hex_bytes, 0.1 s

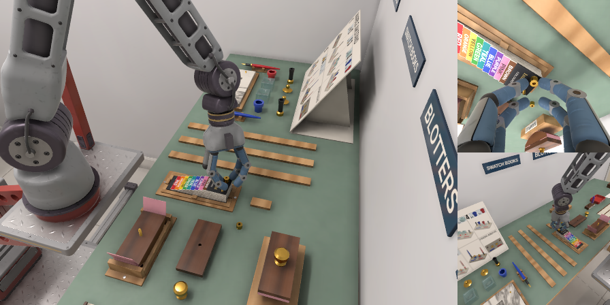R -1 588 590, 9 96 -26, 95 -1 32, 15, tips 18 -15 146, 18 16 146, -18 15 146, -18 -15 146. Base. Camera 1498, 0 65 76, 100 0 0

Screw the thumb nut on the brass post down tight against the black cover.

8037F980082B7FF89AFFF80081A8008007E68008007E680080081A800800800800
